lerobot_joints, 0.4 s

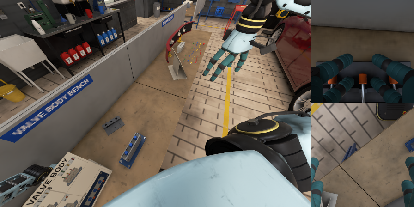R joints 34 121 -14 116 -57 98 105, 313 -420 556, 0 0 -100, 0 100 0, 112, tips 19 -66 131, 19 66 131, -19 66 131, -19 -66 131. L joints 61 55 -122 68 -117 26 -5, 432 475 26, 21 19 -96, 66 -75 0, 24, tips 19 20 131, 19 -20 131, -19 -19 131, -19 20 131. Torso joints 923. Base. Camera 119 -34 796, 55 -27 -79, -45 -90 0
{"right_j1.pos": 34.0, "right_j2.pos": 121.0, "right_j3.pos": -14.5, "right_j4.pos": 115.8, "right_j5.pos": -56.6, "right_j6.pos": 98.2, "right_j7.pos": 105.1, "right_grip.pos": 100, "right_thumb_x.pos": 18.6, "right_thumb_y.pos": -65.9, "right_thumb_z.pos": 131.2, "right_index_x.pos": 18.6, "right_index_y.pos": 65.7, "right_index_z.pos": 131.2, "right_middle_x.pos": -18.6, "right_middle_y.pos": 65.7, "right_middle_z.pos": 131.2, "right_ring_x.pos": -18.6, "right_ring_y.pos": -65.7, "right_ring_z.pos": 131.2, "left_j1.pos": 61.2, "left_j2.pos": 55.0, "left_j3.pos": -122.4, "left_j4.pos": 67.5, "left_j5.pos": -117.4, "left_j6.pos": 26.4, "left_j7.pos": -4.9, "left_grip.pos": 21, "left_thumb_x.pos": 18.5, "left_thumb_y.pos": 20.2, "left_thumb_z.pos": 131.0, "left_index_x.pos": 18.6, "left_index_y.pos": -19.9, "left_index_z.pos": 130.9, "left_middle_x.pos": -18.6, "left_middle_y.pos": -19.4, "left_middle_z.pos": 131.1, "left_ring_x.pos": -18.6, "left_ring_y.pos": 19.9, "left_ring_z.pos": 130.9, "t1.pos": 923.1, "forward.pos": 0.0, "left.pos": 0.0, "turn_left.pos": 0.0}

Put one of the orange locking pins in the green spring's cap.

{"right_j1.pos": 34.0, "right_j2.pos": 121.0, "right_j3.pos": -14.4, "right_j4.pos": 115.9, "right_j5.pos": -56.6, "right_j6.pos": 98.1, "right_j7.pos": 105.1, "right_grip.pos": 100, "right_thumb_x.pos": 18.6, "right_thumb_y.pos": -65.8, "right_thumb_z.pos": 131.2, "right_index_x.pos": 18.6, "right_index_y.pos": 65.7, "right_index_z.pos": 131.2, "right_middle_x.pos": -18.6, "right_middle_y.pos": 65.7, "right_middle_z.pos": 131.2, "right_ring_x.pos": -18.6, "right_ring_y.pos": -65.7, "right_ring_z.pos": 131.2, "left_j1.pos": 60.8, "left_j2.pos": 55.0, "left_j3.pos": -120.8, "left_j4.pos": 65.6, "left_j5.pos": -96.2, "left_j6.pos": 28.8, "left_j7.pos": -27.9, "left_grip.pos": 22, "left_thumb_x.pos": 18.5, "left_thumb_y.pos": 19.7, "left_thumb_z.pos": 131.1, "left_index_x.pos": 18.6, "left_index_y.pos": -20.0, "left_index_z.pos": 131.0, "left_middle_x.pos": -18.6, "left_middle_y.pos": -20.2, "left_middle_z.pos": 131.7, "left_ring_x.pos": -18.6, "left_ring_y.pos": 20.2, "left_ring_z.pos": 131.1, "t1.pos": 923.2, "forward.pos": -0.1, "left.pos": 0.0, "turn_left.pos": 0.0}
